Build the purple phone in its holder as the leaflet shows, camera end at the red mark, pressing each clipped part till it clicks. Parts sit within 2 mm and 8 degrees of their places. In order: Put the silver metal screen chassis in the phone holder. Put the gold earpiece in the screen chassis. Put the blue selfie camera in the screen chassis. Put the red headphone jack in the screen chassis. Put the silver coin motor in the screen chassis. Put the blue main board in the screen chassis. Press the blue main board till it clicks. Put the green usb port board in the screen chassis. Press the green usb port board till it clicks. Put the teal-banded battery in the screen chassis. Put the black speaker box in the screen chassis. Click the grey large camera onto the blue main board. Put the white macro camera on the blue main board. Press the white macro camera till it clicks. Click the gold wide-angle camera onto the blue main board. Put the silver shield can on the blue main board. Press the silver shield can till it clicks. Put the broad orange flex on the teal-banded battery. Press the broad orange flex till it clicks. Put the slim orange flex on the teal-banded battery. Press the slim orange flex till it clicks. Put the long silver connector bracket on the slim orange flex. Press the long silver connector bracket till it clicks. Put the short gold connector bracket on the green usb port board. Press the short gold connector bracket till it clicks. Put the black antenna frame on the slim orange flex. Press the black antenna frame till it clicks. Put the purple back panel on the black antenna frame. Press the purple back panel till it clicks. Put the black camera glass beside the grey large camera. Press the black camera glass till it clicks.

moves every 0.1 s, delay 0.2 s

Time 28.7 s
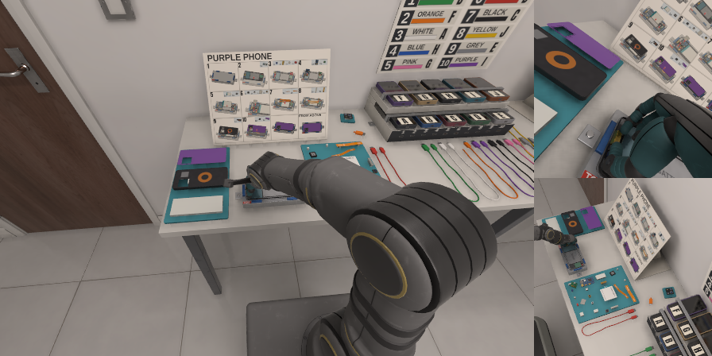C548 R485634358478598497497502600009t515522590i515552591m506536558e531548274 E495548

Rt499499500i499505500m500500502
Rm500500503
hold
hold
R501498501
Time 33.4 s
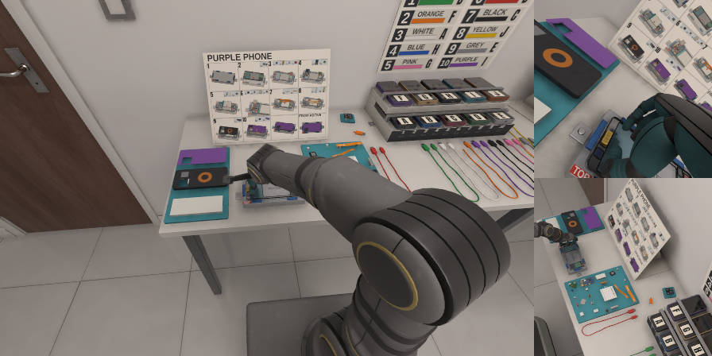C548 R488630357485599496496503600014t514521590i514558592m505536562e532548271 E495548

hold
hold
hold
hold
hold
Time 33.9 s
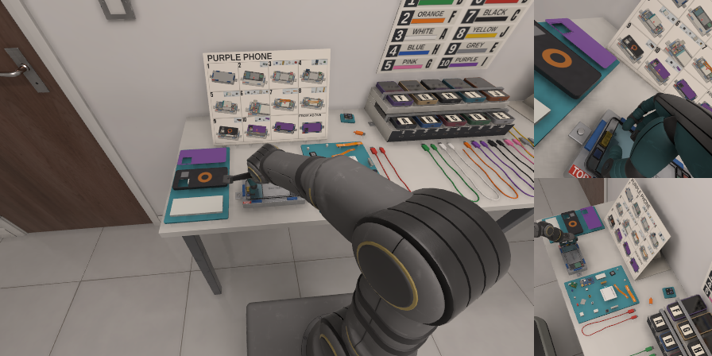C548 R488630358485599496496503600014t514521590i514558592m505536562e532548271 E495548

R510498499t500503500i500497500
R522496498t500502500i500497499
R538493496t500502500m500500498
R549492494t500499500m499500500
R559493492499500501500t500501499i500498499m500500499
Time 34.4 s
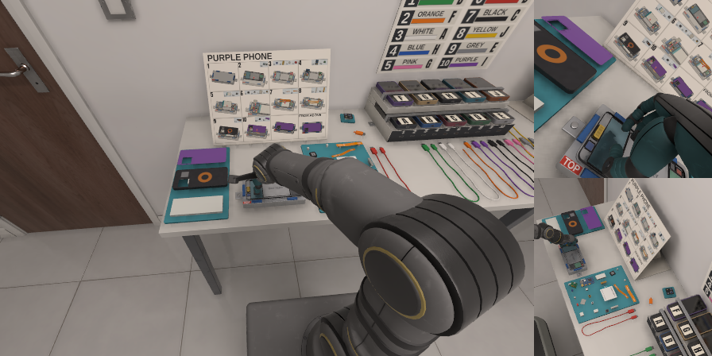C548 R495629357485599496496503600011t514523590i514556591m506536562e534547268 E495548

R564495492t500501500i500499500m500500501
R567498492499501501500t500501500i500499500
R568501492t500501500i500498500m500500498
R568504491499500500500i500499500m500500501
R567507492499500500500i500501500m500500501
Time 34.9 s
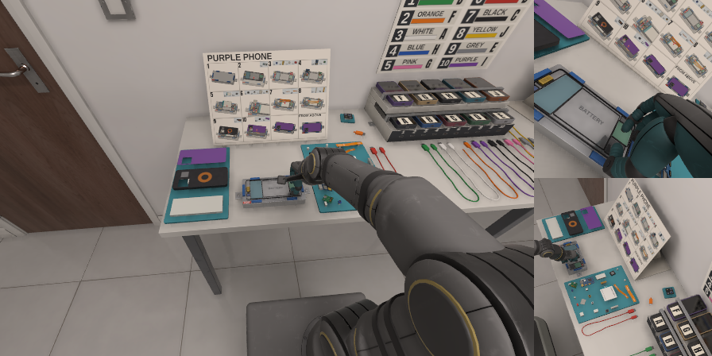C548 R523627353484599496497504600009t514524590i515554591m505536562e540548258 E495548

R561509492i500501501
R553509494e510501503
R542508495e507501505
R531508497499500500500
R518505498
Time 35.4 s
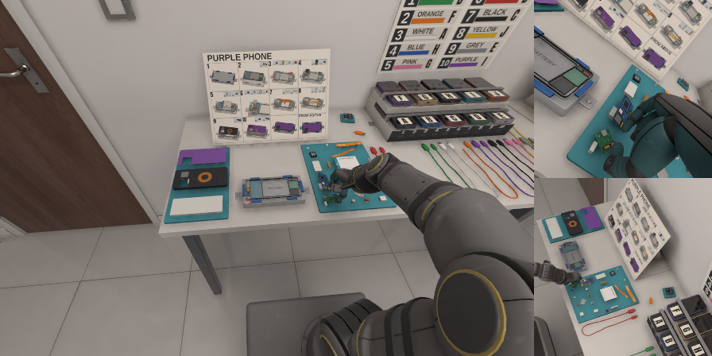C548 R548630350483598495497504600009t514524590i515555592m505536562e545548257 E495548

R508502500500500500500
hold
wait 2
R499502501
R497504501
R495507500500501500500
